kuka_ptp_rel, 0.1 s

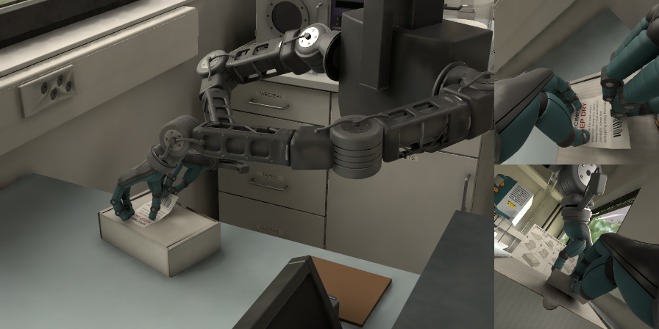R joints 43 65 -74 126 -43 -51 106, 560 -188 102, 80 17 -58, 57 9 82, 0, tips 15 41 124, 20 52 125, 4 52 125, -12 47 120. L joints 84 -5 -88 53 76 -52 5, 635 -175 85, 6 4 -100, -59 80 0, 37, tips 15 -20 124, 21 -71 125, 4 -73 125, -12 -73 122. Torso joints 270. Base. Camera 1294 1048 859, -55 -71 -43, -79 62 -1

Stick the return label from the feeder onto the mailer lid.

L: GRIP(36.5)
L: SET_index({index_x -0.9, index_y -0.9, index_z 0.6})
